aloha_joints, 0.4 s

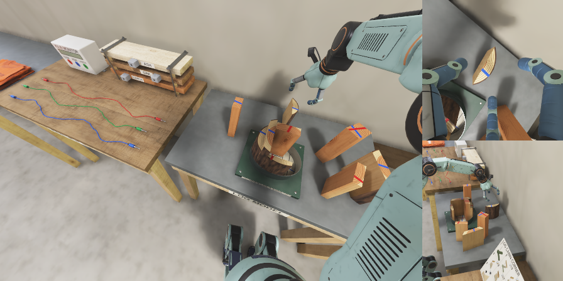R joints 3 19 80 0 44 89, 630 -36 1026, 44 -3 -90, -3 -100 2, 88, tips 0 -52 147, 45 26 147, -45 26 147. Torso joints 180. Base. Camera 48 226 1417, 54 12 -83, 22 -97 0
[0.054, 0.332, 1.393, -0.002, 0.769, 1.545, 0.62, 0.000, -0.052, 0.147, 0.045, 0.026, 0.147, -0.045, 0.026, 0.147, 0.180, 0.000, 0.000, 0.000]

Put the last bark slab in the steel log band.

[0.056, 0.411, 1.411, -0.002, 0.694, 1.604, 0.62, 0.000, -0.052, 0.147, 0.045, 0.027, 0.147, -0.045, 0.026, 0.147, 0.180, 0.000, 0.000, 0.000]
